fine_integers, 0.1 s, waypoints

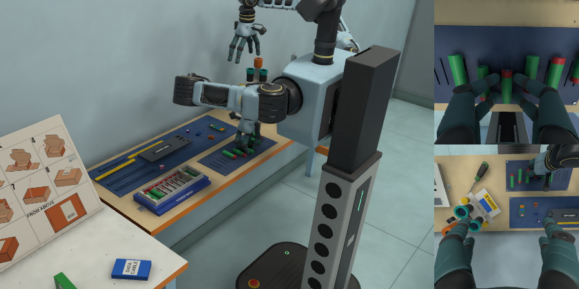R 456 -132 316, 0 0 -100, 0 100 0, 112, tips 19 -66 131, 19 66 131, -19 66 131, -19 -66 131. L 305 12 17, 0 0 -100, 1 -100 0, 20, tips 19 18 131, 19 -18 131, -19 -18 131, -19 18 131. Base. Camera -564 1216 901, 56 -66 -51, -75 -66 3
45593,-13181,31643,-1,-31396,-3,11170,1858,-6585,13116,1857,6569,13121,-1857,6569,13121,-1857,-6569,13122,30493,1187,1716,-31396,-214,21,2040,1885,1827,13063,1857,-1833,13070,-1857,-1838,13088,-1857,1790,13112,0,0,0

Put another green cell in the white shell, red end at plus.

45601,-13146,31640,-1,-31406,4,11170,1858,-6583,13117,1857,6567,13123,-1857,6567,13123,-1857,-6567,13123,30481,1139,1576,-31394,-271,35,1287,1885,1509,13063,1857,-1495,13071,-1857,-1417,13088,-1857,1366,13108,-22,44,2
